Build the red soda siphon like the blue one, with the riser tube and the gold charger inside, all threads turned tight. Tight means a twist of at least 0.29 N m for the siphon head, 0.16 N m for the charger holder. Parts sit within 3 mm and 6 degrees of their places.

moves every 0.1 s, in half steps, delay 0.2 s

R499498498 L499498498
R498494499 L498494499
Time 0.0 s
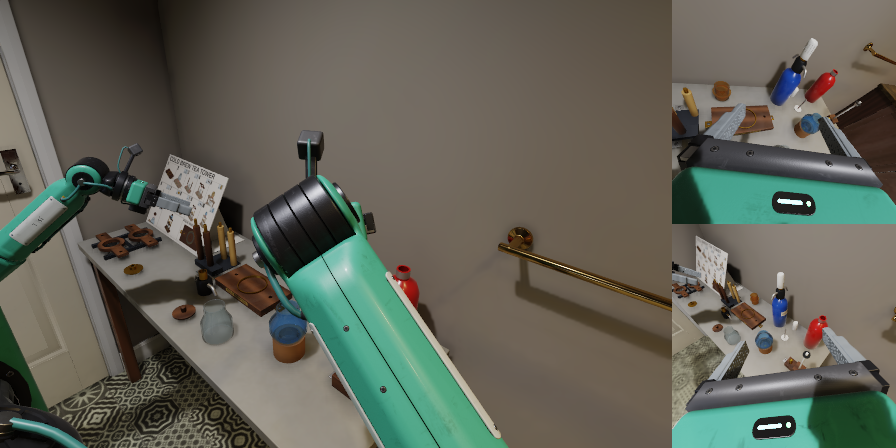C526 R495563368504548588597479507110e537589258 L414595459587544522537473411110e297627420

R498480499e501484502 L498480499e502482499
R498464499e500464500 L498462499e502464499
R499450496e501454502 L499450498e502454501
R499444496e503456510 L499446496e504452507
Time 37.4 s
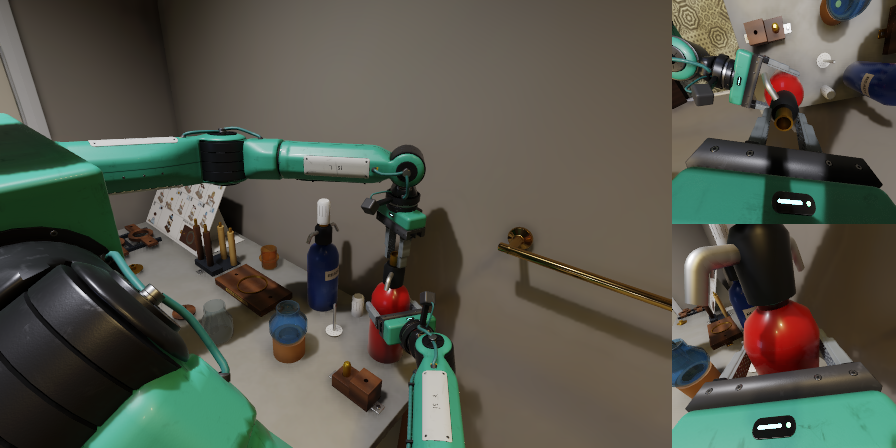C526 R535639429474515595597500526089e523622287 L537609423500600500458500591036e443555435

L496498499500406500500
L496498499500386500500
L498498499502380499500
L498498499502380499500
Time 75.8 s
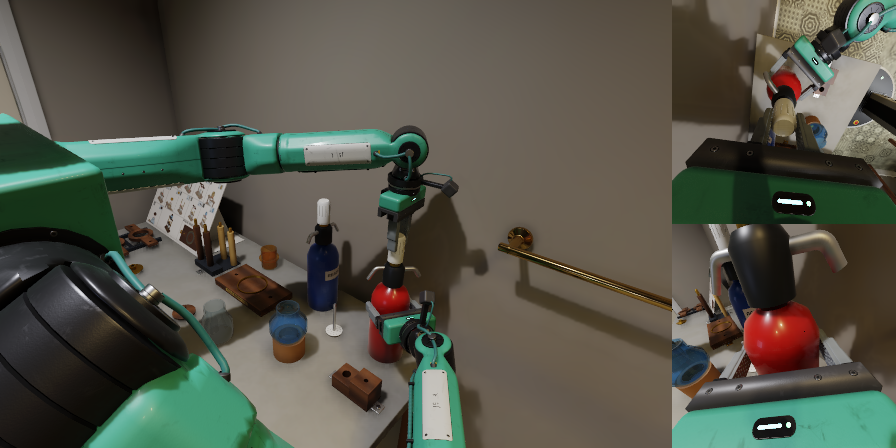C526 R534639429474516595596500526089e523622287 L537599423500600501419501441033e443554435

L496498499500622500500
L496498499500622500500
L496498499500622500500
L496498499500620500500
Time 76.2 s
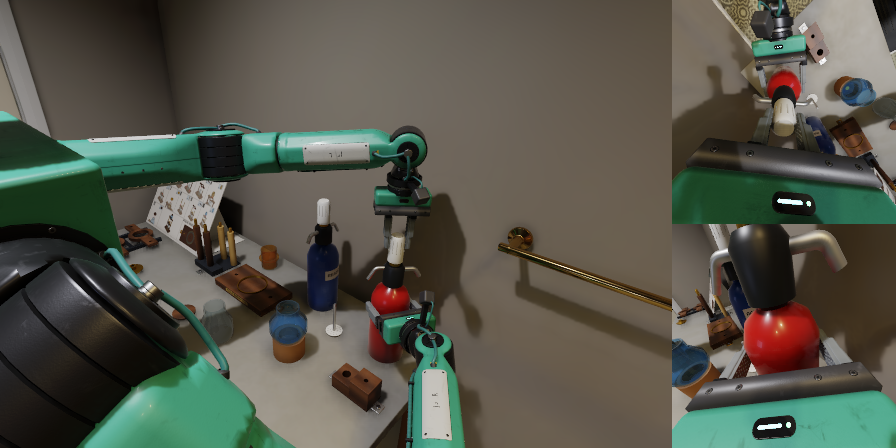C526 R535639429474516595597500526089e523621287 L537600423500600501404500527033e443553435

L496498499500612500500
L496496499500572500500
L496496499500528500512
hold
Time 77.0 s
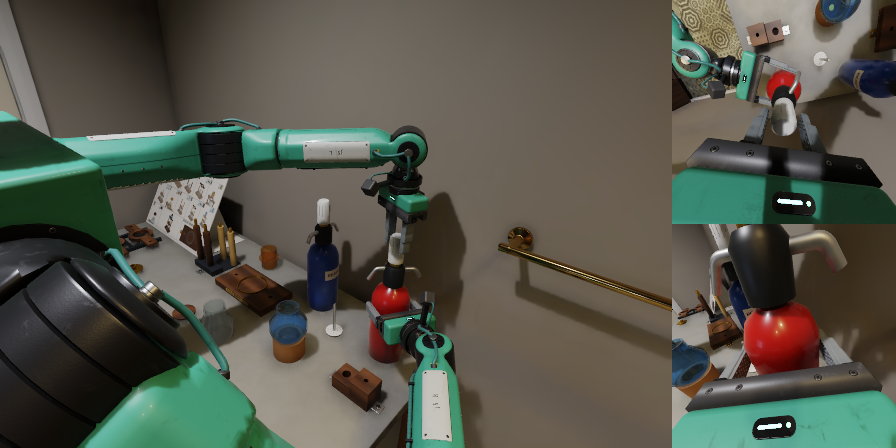C526 R535639429474515595597500526089e523622287 L537599423500600501459499591045e443551436

L496498501500404500500e508512491
L496498499500384500500
L496498499500380500500
L498496499500378500500
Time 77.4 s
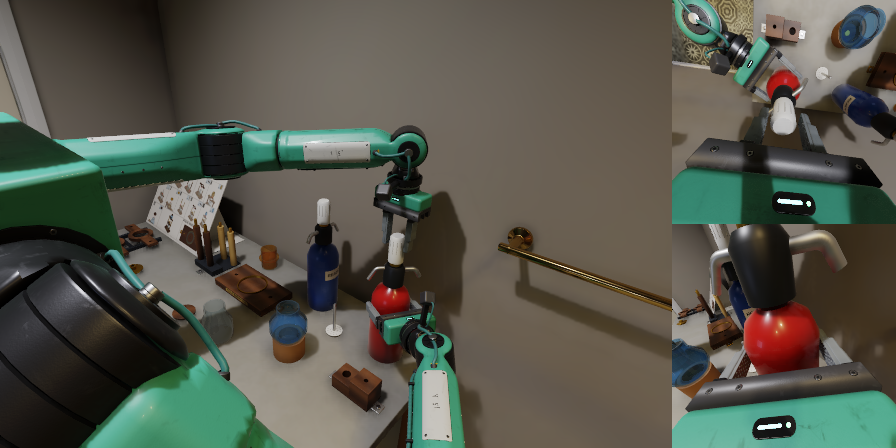C526 R535639429474515595597500526089e523622287 L536600423500600501416499554045e443553435

L498498499500378500500
L496498499500380500500
L496498499500378500500
L496498499500380500500
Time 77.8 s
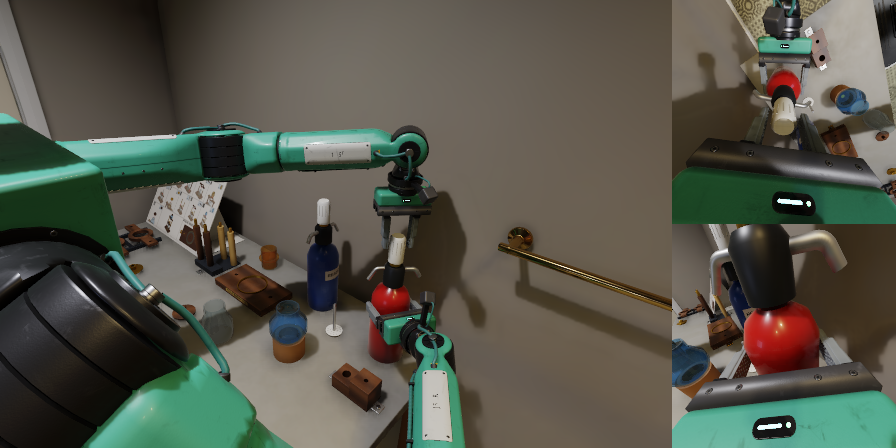C526 R535639429474515595597500526089e523622287 L537599423500600501405500468045e443553435

L496498499500378500500e506512492
L496498499500378500500
L496498499500378500500
L496496499500378500500
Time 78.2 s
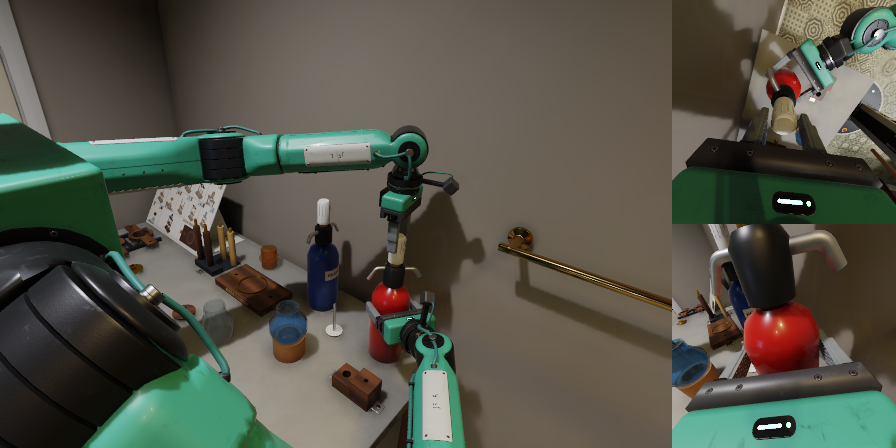C526 R535639429474515595597500526089e523622287 L537600423500600500466500406045e443555435

L496498501500380500500
L496498501502380501500
L496498499501378502500e507514488
L497498497500378500500
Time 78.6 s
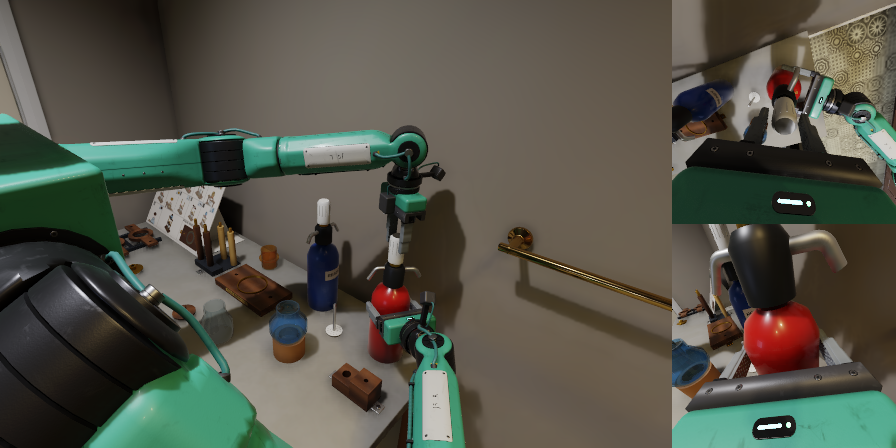C526 R535639429474515595597500526089e523622287 L537600423500600501552501414045e443556434

L496498499500378500500
L496496501502378499500
L496498501500380500500
L496498499500380500500
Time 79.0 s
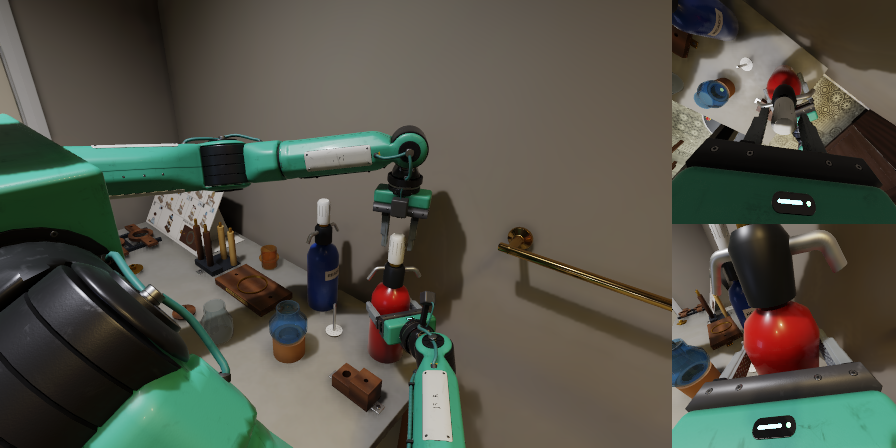C526 R535639429474515595597500526089e523622287 L537599423500600501599500487045e444559434

L496498499501386502500
L496498499500428500500
L496498499500474500479
hold
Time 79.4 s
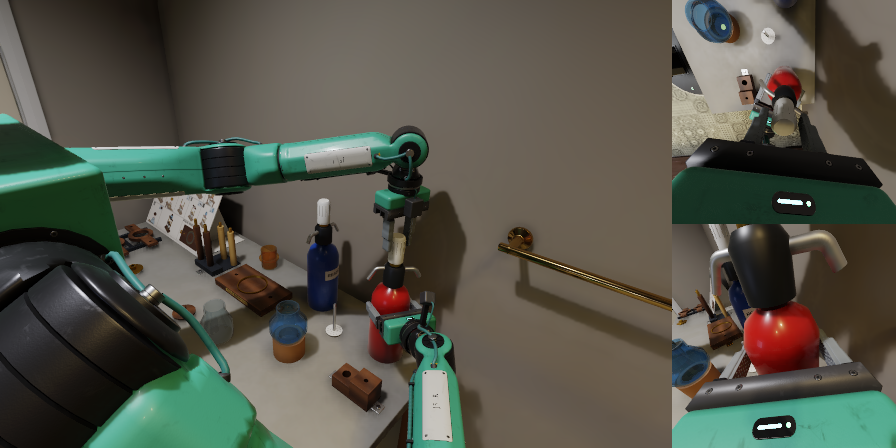C526 R535639429474515595597500526089e523622287 L537600423500600500581500558045e444560433

hold
hold
hold
hold
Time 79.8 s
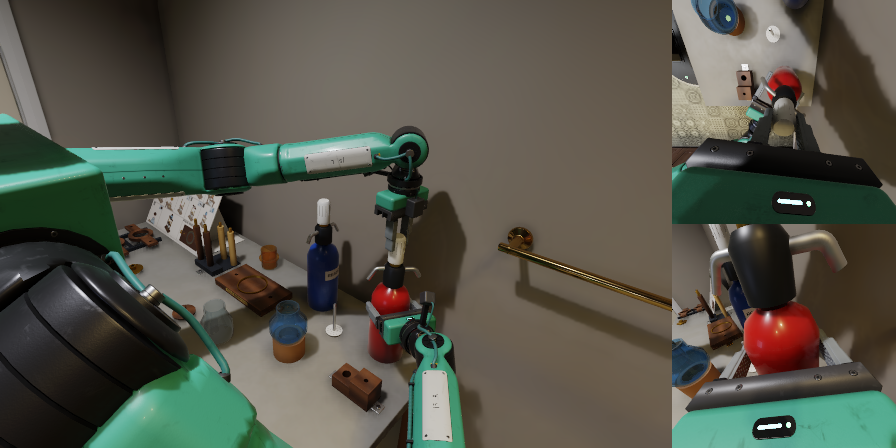C526 R535639429474515595597500526089e523622287 L537600423500600500580500560032e444560433

L496496499500546500500
L496496499500592500500e503494495
L496496499499612498500
L496496499499612498500
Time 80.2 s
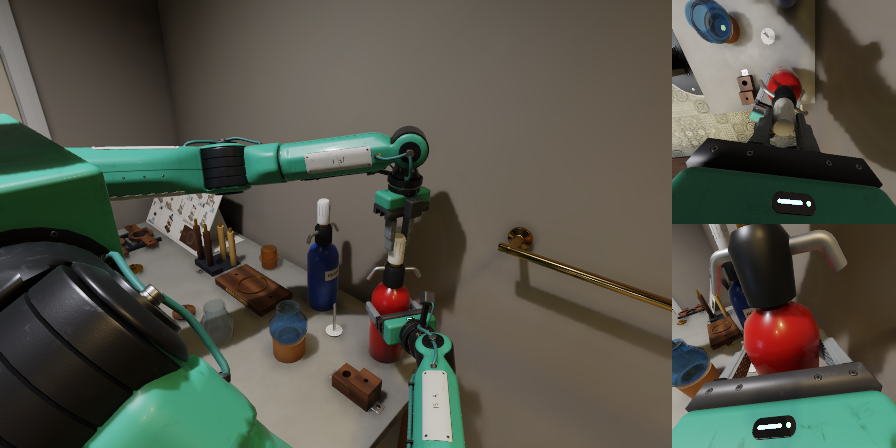C526 R535639429474515595597500526089e523622287 L537600423499600501595500530032e444560433

L496496499500612500500
L496496499500612500500
L496496499499612498500
L496496499500612500500
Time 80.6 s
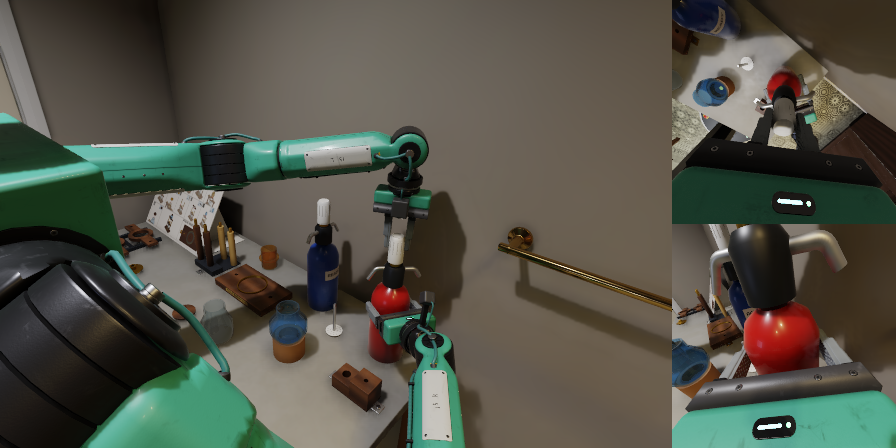C526 R535639429474515595597500526089e523622287 L537600423500600501587501450032e444558434

L496496499500614500500
L495496497498614501500e501496496
L496496499498612501500
L496496499498612501500
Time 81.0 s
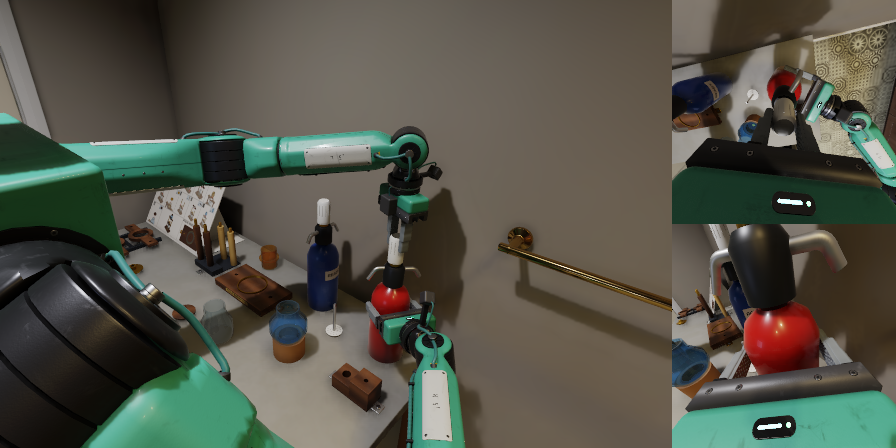C526 R534639429474516595597500526089e523622287 L537600423500600501522501402032e443556434

L496496499500612500500
L493496498499614498500
L494496500498612501500
L496496499498612501500
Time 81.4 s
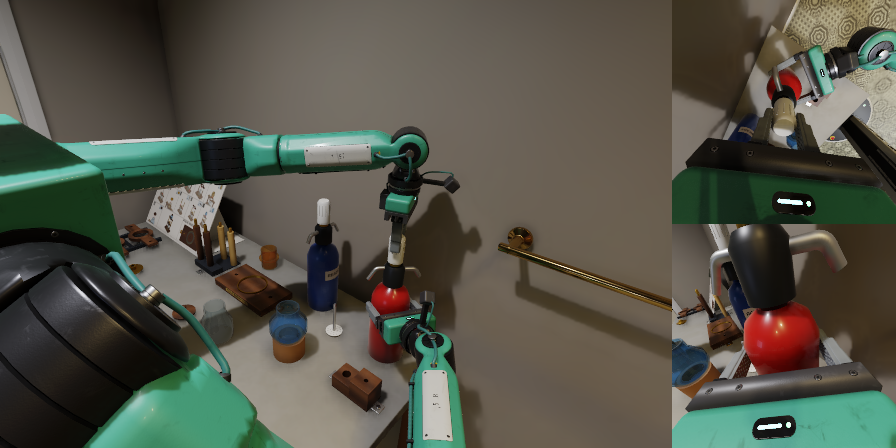C526 R534639429474516595596500526089e524622287 L537600423500600501442501418032e443554435

L496496499498614501500
L495496497500610500500
L496496499498588501500e504506491
L496496499498566501500
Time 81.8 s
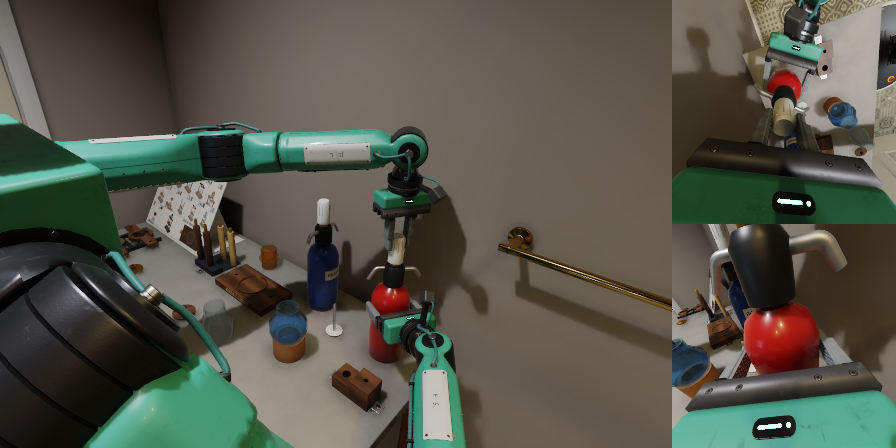C526 R535639429474516595597500526089e524622287 L537600423500600501401500486032e443553435

L494496500500556500500
L493496498500556500500
L496496499500554500500
L496496499500552500500
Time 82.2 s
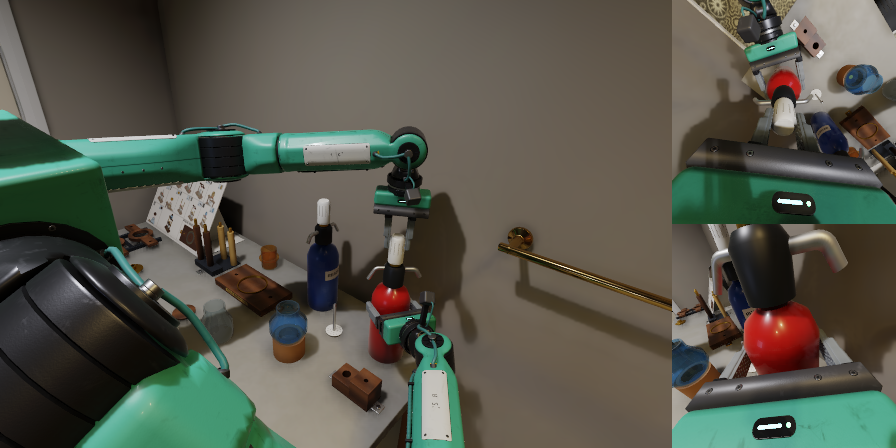C526 R535639429475516596597500525089e523621286 L537600423500600500405500531032e443554435

L496496499500540500500
R498496499500498500500 L496498499500488500500
R498496499500498500500
R498496501
